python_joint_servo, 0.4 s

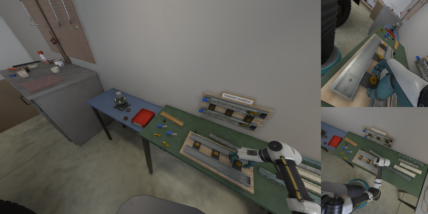R joints 14 39 86 74 -89 -69, 430 -376 42, 0 0 -100, 34 94 0, 47, tips 15 16 124, 24 78 125, 6 78 125, -10 40 62, -22 39 56. Torso joints 445. Base. Camera 75 12 698, 75 16 -64, 20 -98 0
arm.servo_j([0.252, 0.689, 1.502, 1.287, -1.551, -1.210])
arm.gripper.move(0.047)
arm.move_thumb(0.015, 0.016, 0.124)
arm.move_index(0.024, 0.078, 0.125)
arm.move_middle(0.006, 0.078, 0.125)
arm.move_ring(-0.010, 0.040, 0.062)
arm.move_little(-0.022, 0.039, 0.056)
torso.move(0.445)
base.move(0.000, 0.000, 0.000)

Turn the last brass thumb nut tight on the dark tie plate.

arm.servo_j([0.212, 0.670, 1.586, 1.267, -1.542, -1.152])
arm.gripper.move(0.046)
arm.move_ring(-0.010, 0.040, 0.065)
arm.move_little(-0.022, 0.040, 0.058)
